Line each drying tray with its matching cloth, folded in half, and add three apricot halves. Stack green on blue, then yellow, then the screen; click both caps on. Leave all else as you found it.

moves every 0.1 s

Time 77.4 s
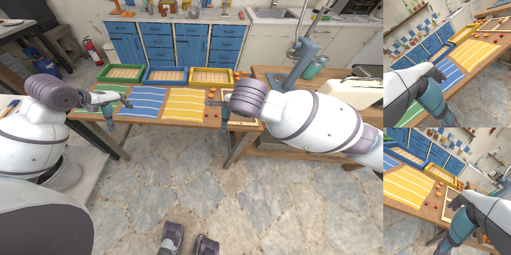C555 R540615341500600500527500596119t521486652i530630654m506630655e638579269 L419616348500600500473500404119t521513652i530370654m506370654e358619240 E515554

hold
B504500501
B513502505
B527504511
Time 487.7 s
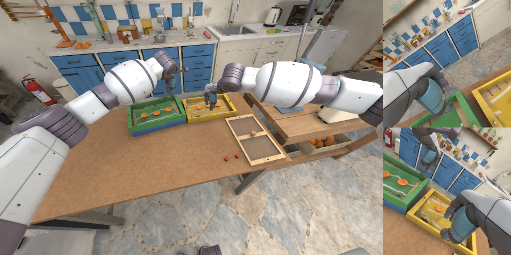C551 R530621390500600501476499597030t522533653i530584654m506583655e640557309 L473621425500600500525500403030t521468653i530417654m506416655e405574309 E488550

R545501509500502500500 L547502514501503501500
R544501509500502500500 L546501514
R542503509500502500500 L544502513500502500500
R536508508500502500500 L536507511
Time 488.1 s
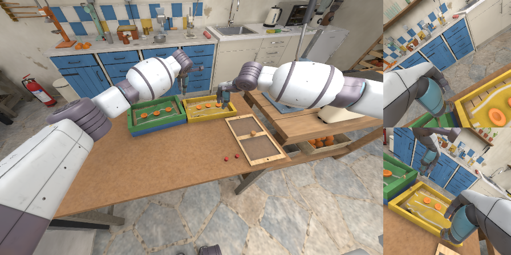C551 R548622394500600500478500598030t521533653i530584654m506583655e648555300 L491622430500600500522500402030t521468653i530417654m506416655e422574316 E488550

R527511506500502500500 L528512509501501500500e526501507
R518516505e506500493 L520517506501501500500e519503504
R513519504 L514519504
R511518503 L511518503
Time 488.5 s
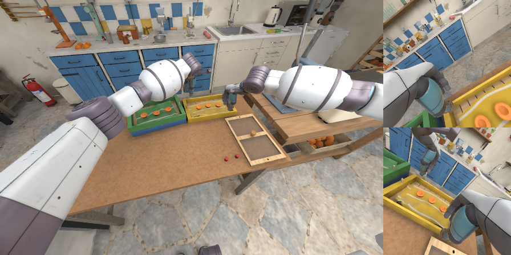C551 R557627396500600500480500598030t521533653i530584654m506583655e651555297 L500627433500600500520500402030t521468653i530417654m506416655e432574317 E488550

R510517502500501500500 L510517503500501500500
R507512501 L508511502
R504507500 L504507501
L501503500
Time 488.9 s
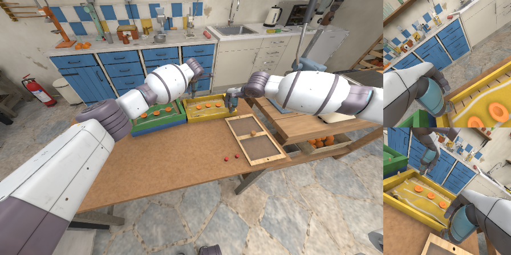C551 R560633396500600500481500598030t521533653i530584654m506583655e651556295 L504632434500600500519500402030t521468653i530417654m506416655e435576317 E488550

R500500500
hold
hold
hold
R498501500t500502500i500499500m500498500 L501501501t500498500i500501500m500502500
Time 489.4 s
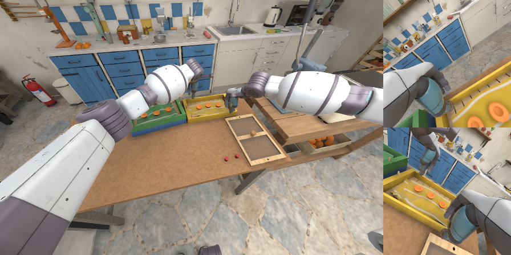C551 R560633396500600500481500598030t521533653i530584654m506583655e652556295 L504632434500600500519500402030t521468653i530417654m506416655e436577317 E488550

R496502500m500499500 L503502501t501497500m500501500
R493504500500499500500t500507498i500496499m500498499 L507504502t501493499i500503499m500502499
R490506500t500501500i500498500m500499500 L511506503500499500500t500499500i500499500m500501500
R488507500t500503500m500499500 L513507503i500500501e514497502
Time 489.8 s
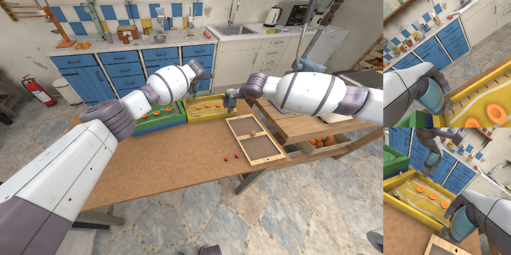C551 R557634396500600500480500598023t522537652i529581654m506581654e651557297 L506634435500600500520500402024t522463653i530419654m506418654e439577318 E488550

R489508500500499499500t500506499i500497499m500498499 L513507503i500500501e512494503
R492508500t500499500i501500500m499500500 L507508503e508494502
R495509500t500496501i500501501m500501501 L505510501t500501500e505496502
R499509500i500502501m500501501 L501509501e501496501
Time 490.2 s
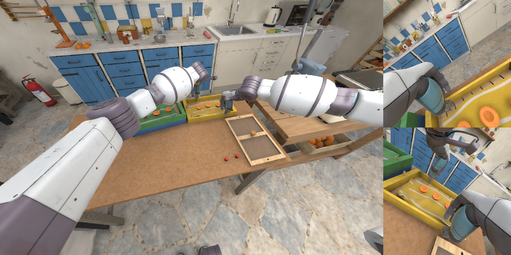C551 R554637396501600500479500598023t522537653i530581654m506581654e648559299 L510637436500600500520500402026t521465653i530419655m506419655e443575319 E488550

R500511500 L501509500e501496501
R500510500t500499500 L500509500e500497500
R500510500 L500509500e500497500
R500508500 L499509500500499499500
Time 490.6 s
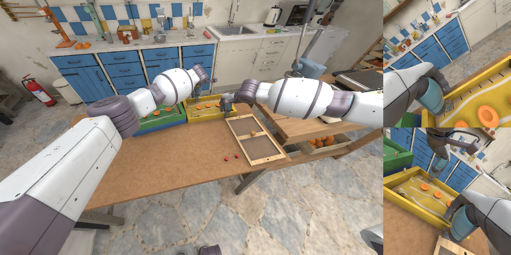C551 R554641396500600500479500598026t521535653i530581655m506581655e648561300 L510641436500600500520500402026t521465653i530419655m506419655e443574319 E488550

R500504500
R500501500 L500502500
hold
hold
Rt500504500i500496500m500496500 Lt500497500i500504500m500504500
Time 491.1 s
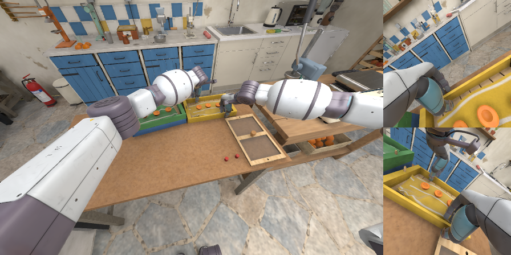C551 R554642396500600500479500598026t521535653i530581655m506581655e648561300 L510642436501600500521500402026t521465653i530419655m506419655e443574319 E488550

Rt500505500i500495500m500495500 Lt500495500i500506500m500505500
Rt500505500i500495500m500494500 Li500506500m500505500
Rt500505500i500495500m500494500 Lt500496500i500506500m500505500
Rt500504500i500495500m500494500 Lt500496500i500506500m500505500
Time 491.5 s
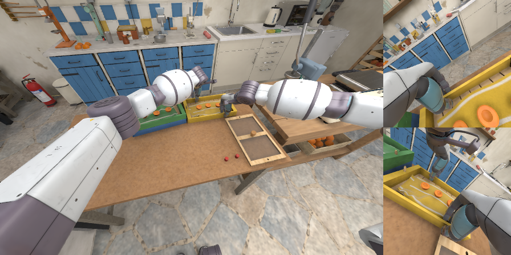C551 R554642396500600500479500598014t522541653i530575655m506575655e648561300 L510642436501600500521500402015t521460653i530426655m506425655e443574319 E488550

Rt500505500i500495500m500494500 Lt500496500i500506500m500505500
Rt500505500i500494500m500494500 Lt500496500i500507500m500505500
Rt499500500i500494500m500494500 Lt500496500m500505500
Ri500494499m500499499 Lt500498500i500501499m500506500
